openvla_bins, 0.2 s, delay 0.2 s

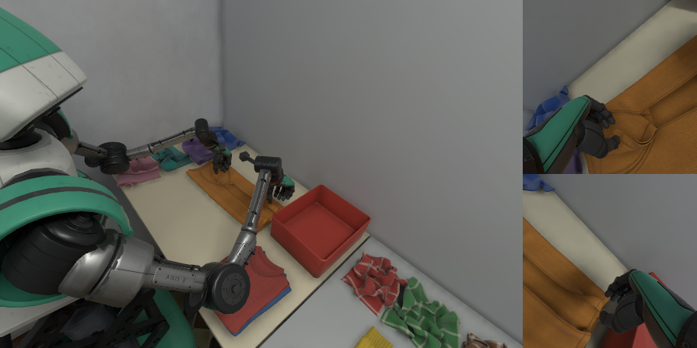R 45 84 890, -13 81 58, 60 -40 70, 26, tips 15 26 124, 21 68 126, 4 67 125, -12 68 122, -28 71 109. L -175 -16 1067, -23 83 50, -69 23 -69, 21, tips 15 -29 124, 21 -65 125, 4 -65 125, -12 -65 122, -28 -68 110. Base. Camera 707, 8 -77 -63

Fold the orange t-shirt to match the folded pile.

121 131 121 132 121 119 71 128 128 128 128 128 128 128 128 128 128 128 128 128 128 128 122 131 124 128 128 128 55 128 128 128 128 128 128 128 128 128 128 128 128 128 128 128 128 128 128
